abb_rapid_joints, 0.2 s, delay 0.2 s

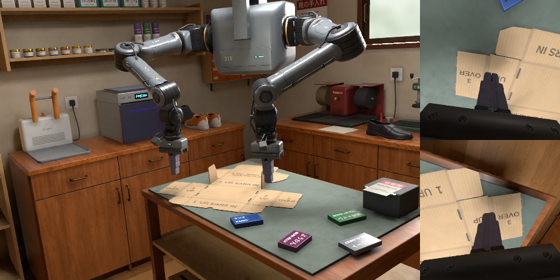R joints 83 29 -115 98 -64 -11 -23, 433 -159 930, 0 -3 -100, 2 -100 3, 0. L joints 82 36 -114 101 -64 -12 -25, 426 199 930, -1 2 -100, 2 -100 -2, 0. Torso joints 718. Base. Camera 1622 620 1359, -86 -45 -22, -45 89 -7
T_ROB_R: MoveAbsJ [82.7,29.2,-114.8,98.3,-64.0,-10.8,-22.8], vmax, fine, tool0;
T_ROB_R: g_MoveTo 0.0;
T_ROB_L: MoveAbsJ [82.1,36.3,-114.1,101.1,-64.0,-11.8,-25.1], vmax, fine, tool0;
T_ROB_L: g_MoveTo 0.0;
Set_torso [718.3];
Set_base [0.0,0.0,0.0];

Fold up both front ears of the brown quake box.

T_ROB_R: MoveAbsJ [77.5,24.0,-117.2,80.4,-57.8,-7.2,-33.5], vmax, fine, tool0;
T_ROB_L: MoveAbsJ [77.5,30.6,-116.8,83.5,-56.9,-7.7,-35.4], vmax, fine, tool0;
T_ROB_L: g_MoveTo 5.0;
Set_base [0.1,-0.1,0.0];
